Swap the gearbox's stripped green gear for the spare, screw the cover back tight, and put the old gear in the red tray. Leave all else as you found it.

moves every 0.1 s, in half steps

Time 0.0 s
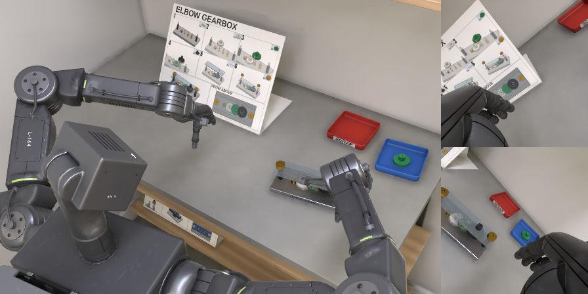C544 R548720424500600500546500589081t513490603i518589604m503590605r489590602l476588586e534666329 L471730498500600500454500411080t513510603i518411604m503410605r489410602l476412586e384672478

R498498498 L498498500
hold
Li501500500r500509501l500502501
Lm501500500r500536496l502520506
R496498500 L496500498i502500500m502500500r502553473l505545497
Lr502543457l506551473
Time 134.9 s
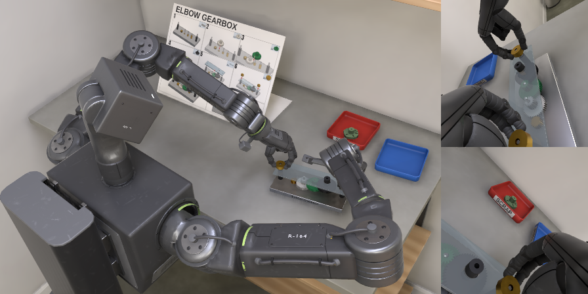C544 R558752466499600499561501579018t512524604i520555605m506555605r492534548l482534543e548692374 L520752486499600501401499514018t512476604i520446605m505445605r492465548l482465543e435684526

R498498502500614498500 L498498500498612498500m500511495r500499499
R498498502500616498500e501456602 L498498500498614498500
R498498500498618498500t503518494m499491497r500501499l500501500e486428621 L498498498498618498500t501484495i498507498m500510496
R500496500498594498500t501508498i499497499m500496499e477426607 L498498498496596498500t500493498i499503499m500504499
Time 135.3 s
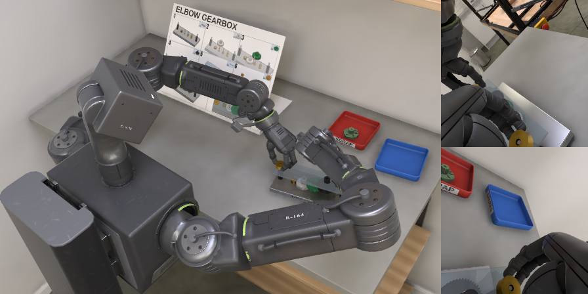C544 R558752467499600501598501520018t512524604i520555605m505555605r491535547l482535543e548685390 L520752487500600501434499575018t513477604i520446605m504446605r492464547l482465543e437700529

R500496498496558498500t501500500i500501500m501500500r500499500l500499500 L498498498496558498500t499500500i501500500m500499500r500501501
R500496498498510498500t500499500m501501500r500499501l500499500e486468527 L498498498500510500500t499501500i501499500m500498500
R498498498498472500500t501499500i500502500m500502500 L498498498502472500500t499501500i500498500m500498500
R498498498498434500500t501499500i500503500m500502500 L498500498502434500500t499501500i500497500m500497500
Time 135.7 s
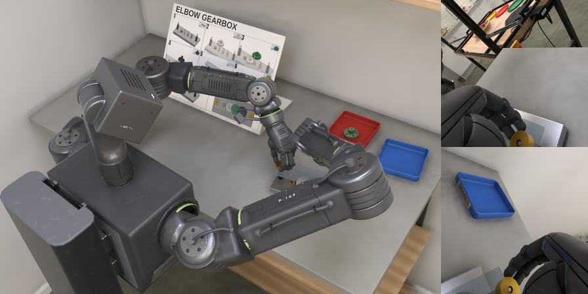C544 R558752467500600501600500504023t511521605i520556605m506557605r492535548l481534543e545678396 L520752486500600500448500585022t513479604i521445605m504444605r492465548l482465543e439703528

R496500500498404502500t501498500i500503500m500503500e514540413 L498500500500404500500t500501500e465424510
R496498500500390500500e517574393 L498498500500388498500m500498500
R498498498502388500500e513588395 L496496498498388498500e494384474
R500498494502388498500r500500503l501499502e504580410 L494498496498388498500i500499500m500499500r500500502l500501503e508426472
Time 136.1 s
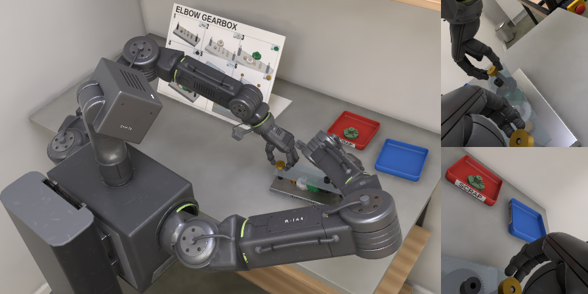C544 R557752467499600499579501561027t512519605i520559605m506559605r492535548l481534543e548688380 L520752487500600501407499537025t513480604i521443605m504441605r492465548l482465543e435687527

R502500496502384500500r500499503l501499504 L496498498498384498500i499498500m501499500
R500498498502378500500 L498498502500378498500r500501505l501502503
R502496502504376500500r500500504 L500496502500376498500l500501503
R502496500504376500500m499500500r500500504l500500501 L500498500500374498500r500500504l500501503e568480436
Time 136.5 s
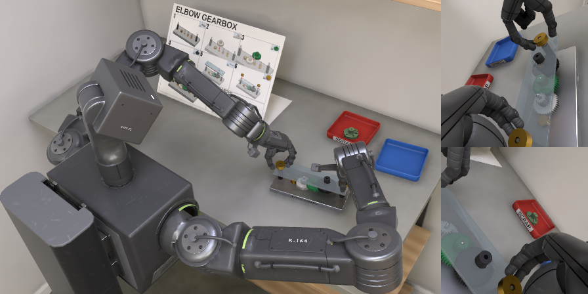C544 R558752466500600498516502599028t512519605i520559605m506560605r492534552l482533547e547695371 L520752486499600499406499466027t513480604i520441605m505441605r492466553l482467547e440681521

R500496502504376502500l500500501 L500498500502374498500t500501500r500500502l500500502e576474419
R498496502504374502500i500501500r500500502l500500501 L498498500502374500500
R496498502504374504500l500500501 L496498500502374502500r500500501l500500501e573482401
R494498504504384504500t500505500i500496500m500495500l500500503e512512589 L494498498502384502500t500495500i500504500m500505500e564470388
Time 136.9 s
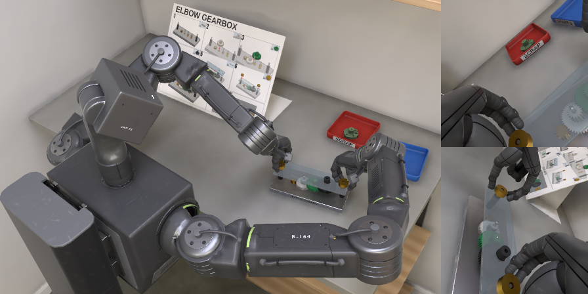C544 R559752466501600499443501582028t512519605i520560605m505560605r492534555l482533548e550699380 L520752487501600499457499410028t513481604i520441605m505441605r492466555l482467549e453677507

R494496504502406502500 L496498498502406500500t500495500l500500501e552464387
R494496502500434502500t500505500i500496500m500495500 L496496496502434500500i500504500m500505500e534476414
R496496500500464500500t500501500i499500500m500499500 L496496498500464500500t500501500i500504500m500501500
Rt501508498i499497499m500496498r500500499l501500499 L496496498t501500500i500500501
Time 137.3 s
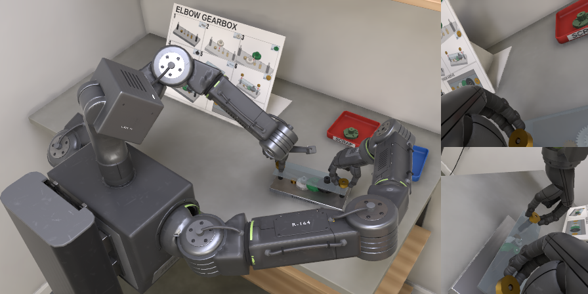C544 R558752467500600500413499549021t513522605i520557605m505556606r492534555l482533550e551700391 L520752487501600500501500400021t512478605i520444605m505444606r492466555l482467550e459672491

Rt501516495i499493498m500493497r500500497l501500498 Lt501492498i499503499m500505498
Rt502521492i499490497m500491495 Lt502485496i499506498m500508497r500500497l501500498
Rt501520493m500491496l500500498 Lt501487497i499505498
R496496500500520500500t501520493i499490497m500490496r500500498l500500498 L496498498500516500500t501487496i499506498m499508497e497504512
